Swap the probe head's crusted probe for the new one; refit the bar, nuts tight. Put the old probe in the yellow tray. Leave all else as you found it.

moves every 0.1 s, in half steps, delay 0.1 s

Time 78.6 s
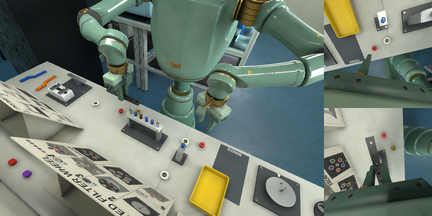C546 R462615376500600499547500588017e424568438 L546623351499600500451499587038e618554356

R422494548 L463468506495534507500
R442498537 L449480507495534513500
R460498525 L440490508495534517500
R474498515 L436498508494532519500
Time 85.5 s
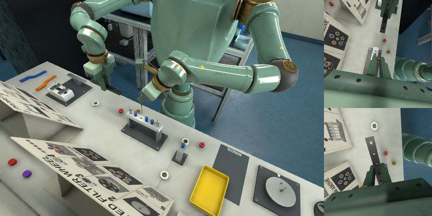C546 R447614386500600500547500588017e415566451 L487607366450582527548500588010e588563351

L562474471493526486500
L565496451492532484500
L567506443489532485500
L568506439486532486500
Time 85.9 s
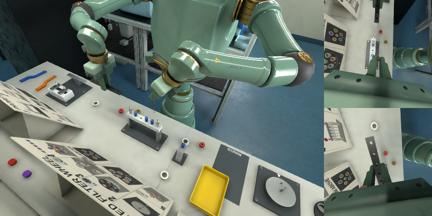C546 R447614386500600500547500588017e415566451 L500602358464588531565500576010e592558350

L570506440485534485500
L568506439485534485500
L566506439484532487500
L567506437483534489500
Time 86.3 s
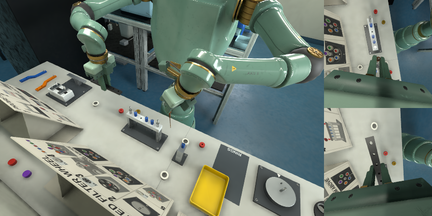C546 R447614386500600500547500588017e415566451 L515604345480594528581500558010e596555350

L567504437483534489500
L567504437480532490500
L565504436480532492500
L564506438482532492500
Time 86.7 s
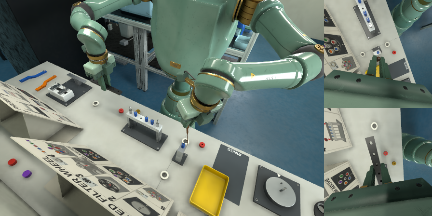C546 R447614386500600500547500588017e415566451 L529605331493598518593500536010e600554351

L560514443481534494500
L555522445481532494500
L548532451480532496500
L542542457479532498500
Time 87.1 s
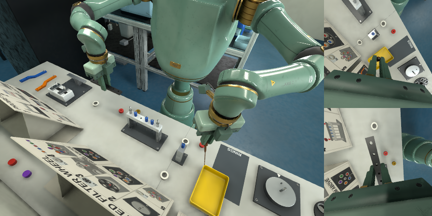C546 R447614386500600500547500588017e415566451 L542609318500600505599500512010e605557352

L536554461478532500500
L530562465480532502500
L526568469480532502500
L521566474480530502500
